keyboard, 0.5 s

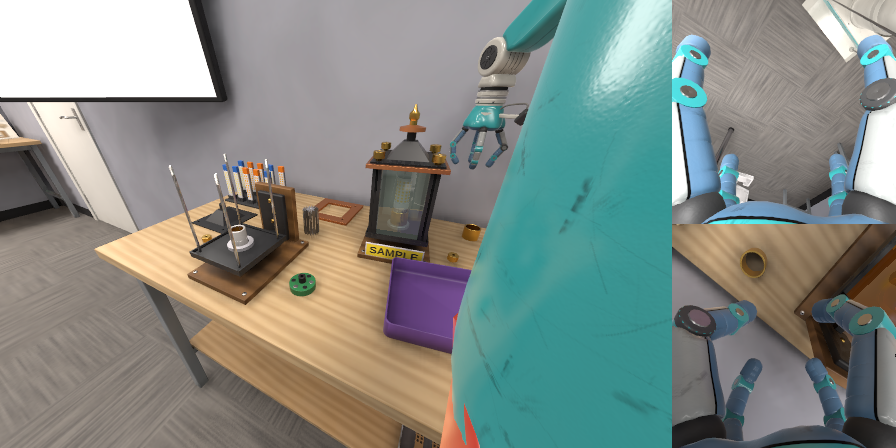R 350 134 581, -1 100 0, -90 -1 44, 59, tips 0 -36 123, 37 0 123, 0 36 123, -37 0 123. L -352 -28 -247, -1 100 0, 58 1 81, 126, tips 0 73 123, 73 0 123, 0 -73 123, -73 0 123. Base. Head -54 29. Camera 1123, 0 48 88, 100 0 0

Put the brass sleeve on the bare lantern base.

R> d38 f114 s2 e6
